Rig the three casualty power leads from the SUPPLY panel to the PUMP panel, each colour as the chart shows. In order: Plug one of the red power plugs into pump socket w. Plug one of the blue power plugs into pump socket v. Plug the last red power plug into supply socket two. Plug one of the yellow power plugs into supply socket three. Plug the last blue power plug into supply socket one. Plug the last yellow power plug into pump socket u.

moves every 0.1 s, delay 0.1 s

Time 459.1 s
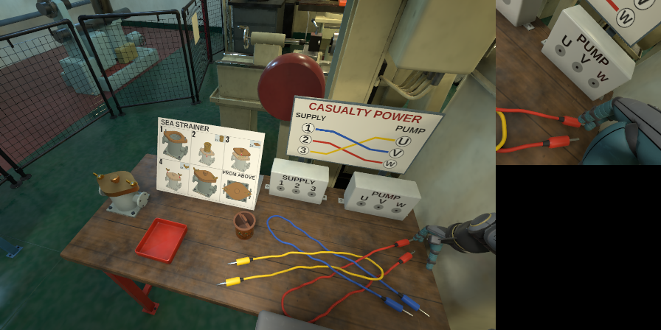C544 R623652330500598480517519597081t513490603i518589604m503590605e585556262

R510506545520462477500e543534477
R511494541521470478500e534531477
R511486534519478481500e525526479
R509486525515485486500
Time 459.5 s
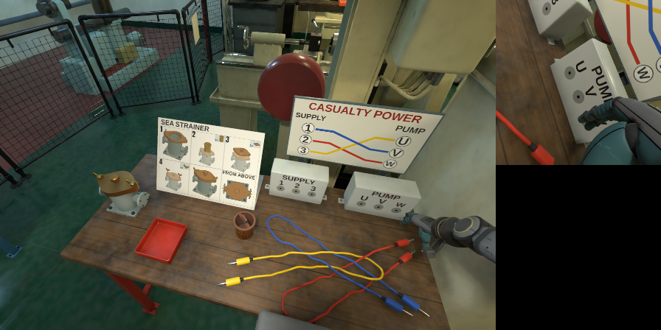C544 R627653345527596506481499598081t513490603i518589604m503590605e597566255

R506489515510492491500
R503494507505496496500
hold
hold
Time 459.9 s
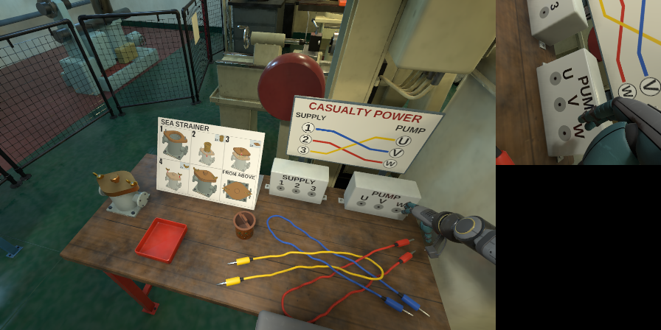C544 R629650349533593517473492596081t513490603i518589604m503590605e599569253

hold
R500509501t500502501i500498501m500498500
R500520501501500501500t500507501i500493501m500492500
R500537501t500511501i500489501m500488500
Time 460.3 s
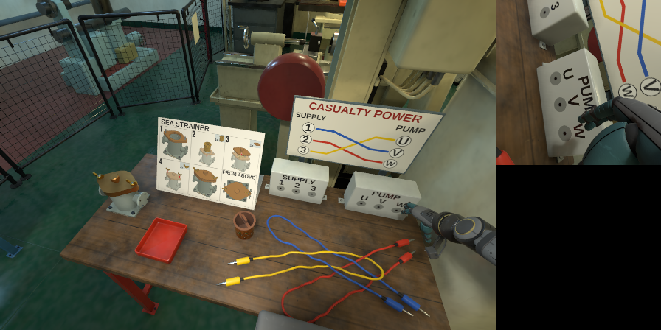C544 R629652349533593517473492596081t513492604i518587605m503587605e600570253

R500549501t500512500i500488500m500488500
R500549501500500499500t500506501i500498500m500499500
R500540500499500499500t501523499i500486500m500493499
R500524500t500503500i500497500m500496500
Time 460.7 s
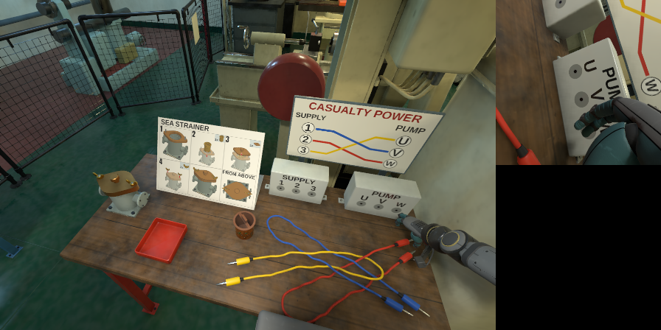C544 R629667349533593517473492596061t513505605i518576606m503579605e605578257

Rt501517499i500488500m500493500
R499504500t499492499i500503499m500499500
Ri500503500
Rt499491500m500501500
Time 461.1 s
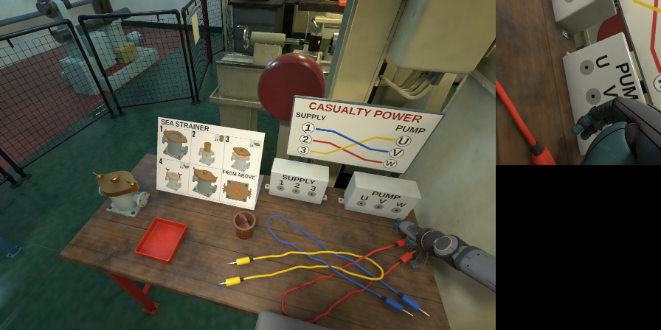C544 R629670349533593517473492596050t513510604i518571605m503573605e606579258

hold
R502504501t500506500i500496500m500495500
R504512503t500505500i500496500
R507520505t500505500m500495500
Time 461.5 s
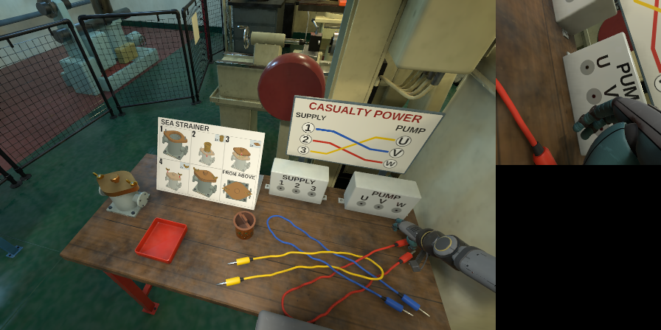C544 R630671349533593517473492596049t513509605i518570606m504570605e606580258

R509526506t500504500i500496500m500495500
R509525505t500504500i500496500m500495500
R507520503t500504500i500495500m500495500
R505512501t500504500i500495500m500495500
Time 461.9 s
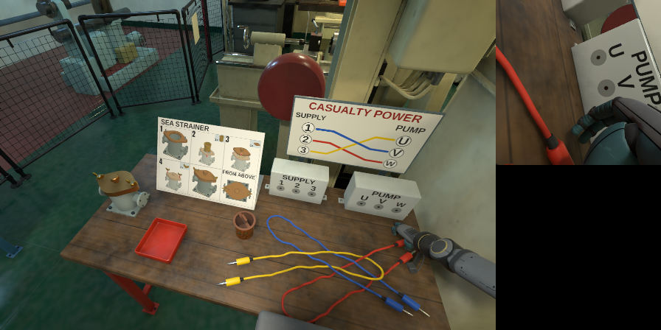C544 R632679351533593517473492596040t513513605i518566606m504565605e609587260

R502506500500500500500t500504500i500494500m500495500
Rt500504500i500494500m500495500
Rt500504500i500494500m500495500
Rt500504500i500494500m500495500
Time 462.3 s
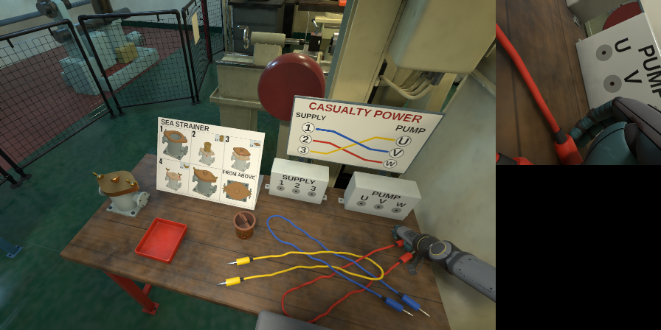C544 R633681351533593517473492596030t512517605i518559606m504559605e610589261

Rt500504500i500494500m500495500
Rt500505500i500494500m500495500
Rt500505500i500494500m500495500
Rt500505500i500493500m500495500
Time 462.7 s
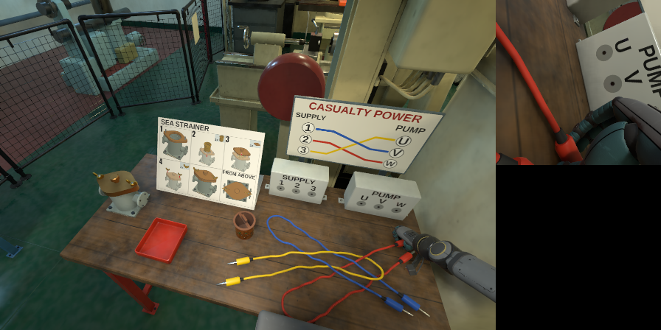C544 R633681351533593517473492596019t512522605i518552606m504553605e610588261

Rt501503500i500493500m500495500
Rt501505499i500496499m500499500
R501497500t502513496i499492496m500498498
R501489500t502520493i499489494m500496497
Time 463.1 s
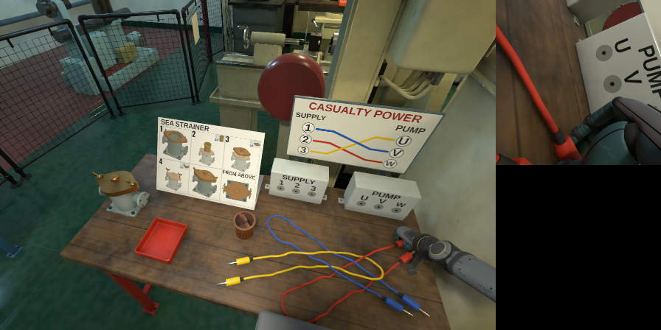C544 R633681351533593517473492596016t512522605i518550606m504551605e610588260

R500482501499497500500t502521493i499488494m500495497
R499481501498490498500i499486495m500494498
R500484500497483497500
R500488500496479496500i500486495
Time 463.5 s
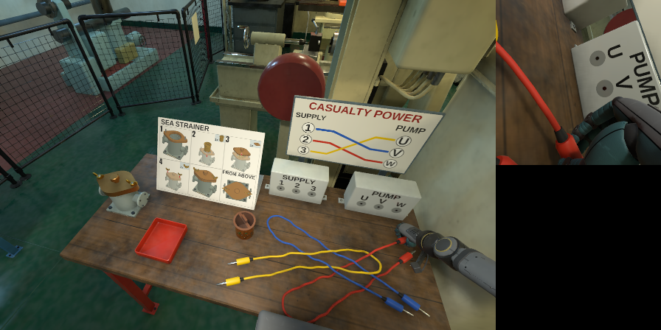C544 R633675351533593518465494593014t513524604i517550606m503551605e610588258

R501491500495477495500
R500492501495477495500
R499493501495477494500
R499494502495477494500
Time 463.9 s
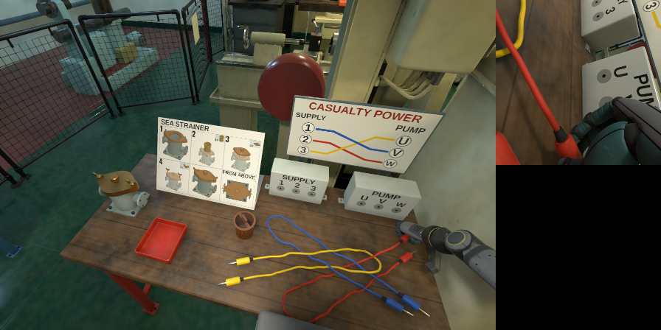C544 R633672351533592521442502581014t513524604i519550606m503551605e611594255

R498495502494477493500
R498496504494477493500
R497496504494477493500
R497497505494477493500
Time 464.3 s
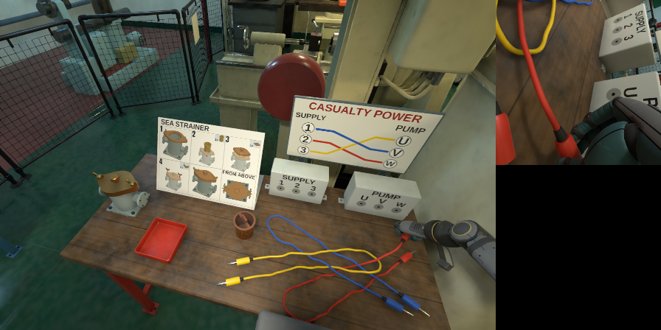C544 R632671352534591524424512563014t513524604i519550606m503551605e612596258

R496497505494477493500
R496498506494477492500
R496499507494478492500
R496499508494478491500
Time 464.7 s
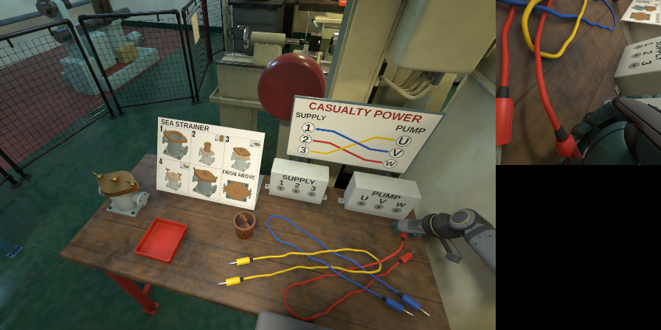C544 R631670354535589528411523541014t513524604i519550606m503551605e611597264

R497499509494481492500
R499499510496487494500t500519494
R500499510
hold
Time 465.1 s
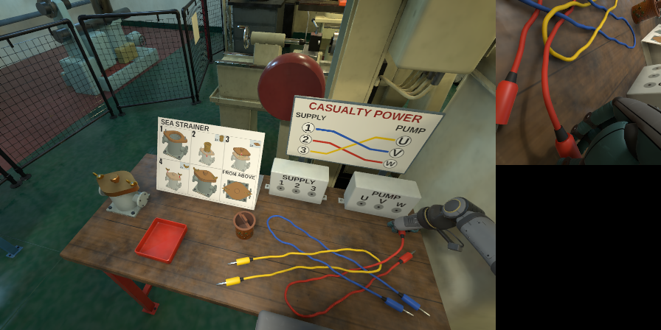C544 R630670357537588529408531524014t513524604i519550606m503551605e610598270

R500500504
hold
hold
hold
R501499507
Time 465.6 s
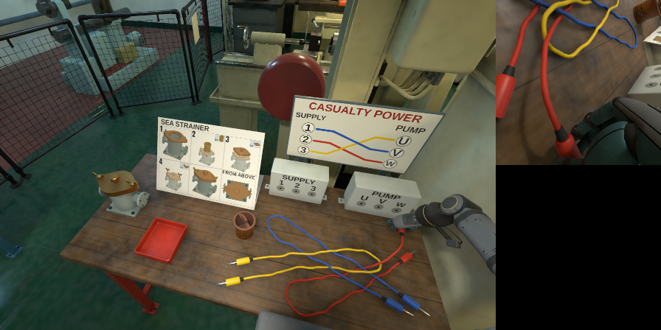C544 R630670358537588529408531523014t513524604i519550606m503551605e610598271

R501499512
R501499515
R502499514
R502499511
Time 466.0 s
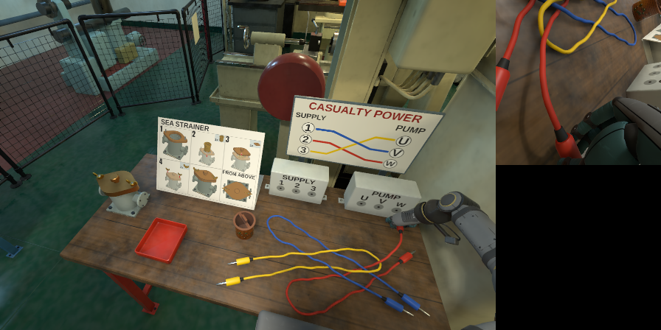C544 R631670361537588529408531523014t513524604i519550606m503551605e609600275

R502499509
R502499508
R503499506
R502500504
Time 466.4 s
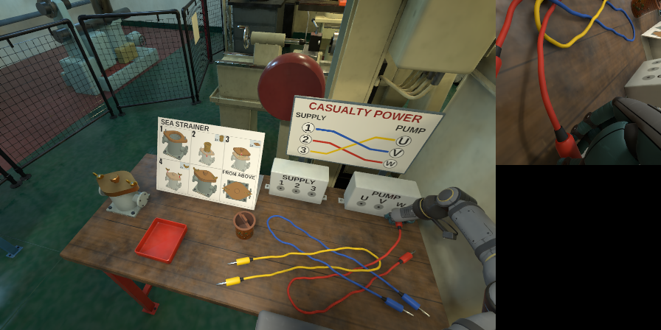C544 R632670364537588529408531523014t513524604i519550606m503551605e608601278

Rt499519494
hold
hold
R502499504t500524491i498483493m501493497
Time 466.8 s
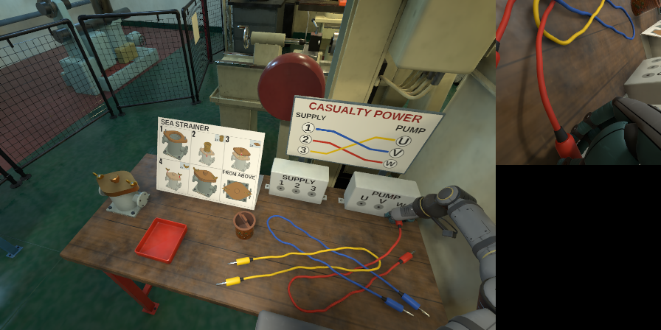C544 R632670365537588529408531523014t513524604i519550606m503551605e608601279

R503499507t503538480i498474486m501487494
R504499509t506545471i497468480m501484492
R504499510t506545470i498467479m500484491
R504499509m499483491
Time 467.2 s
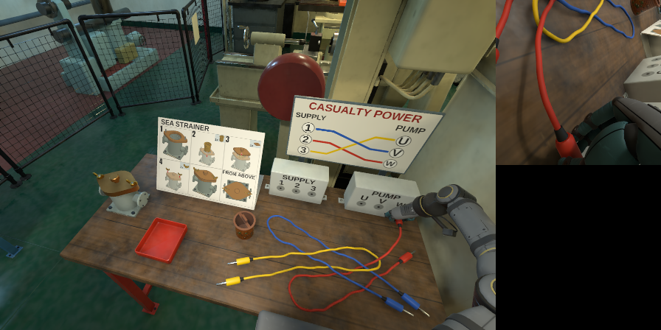C544 R633670367537588529408531523013t513525604i518550606m506551605e607603282

R503499507
R503498507i497466479
R504498509
R505498511
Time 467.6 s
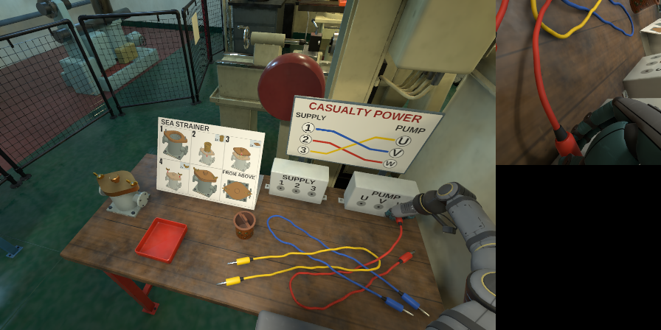C544 R634670368537588529408531523013t513526604i519550606m507552605e606604284

R506498512
R506499513t506544470i496466479
R506499513
R506499514
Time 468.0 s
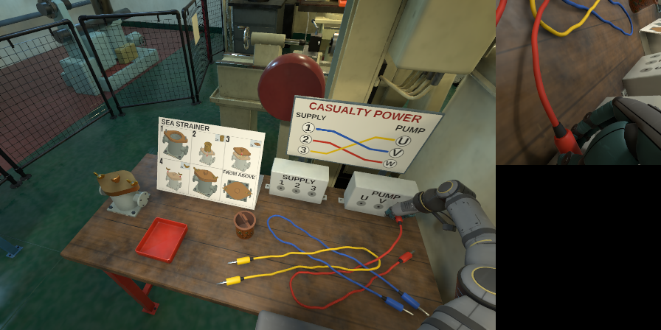C544 R635669371537588529408531523013t515527603i519551606m508553605e605605288

R505499512
R504499509
hold
hold
